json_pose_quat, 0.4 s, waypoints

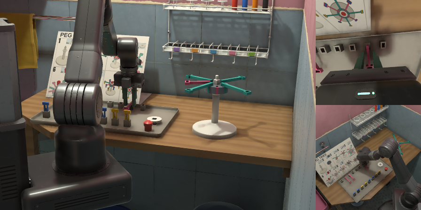R 391 416 39, 4 5 -100, 74 -67 0, 24. Base. Camera -300 -1207 609, 43 85 -31, 90 -45 1
{"arm": {"position": [0.391, 0.416, 0.039], "rotation": [0.014, -0.914, -0.404, -0.027], "gripper": 0.024}, "base": [0.000, 0.000, 0.000]}

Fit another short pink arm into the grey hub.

{"arm": {"position": [0.392, 0.416, 0.035], "rotation": [0.014, -0.914, -0.404, -0.028], "gripper": 0.000}}
